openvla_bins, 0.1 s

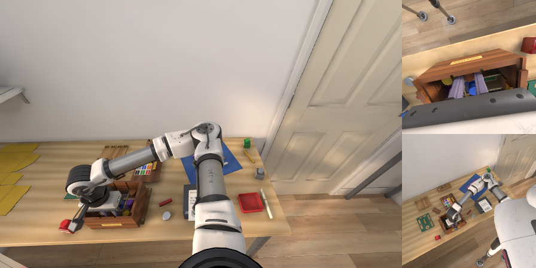R -324 294 567, 0 76 65, -100 2 -3, 23. Base. Camera 654, 0 -76 -65

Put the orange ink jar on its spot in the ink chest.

128 128 128 128 128 128 87 128 128 128
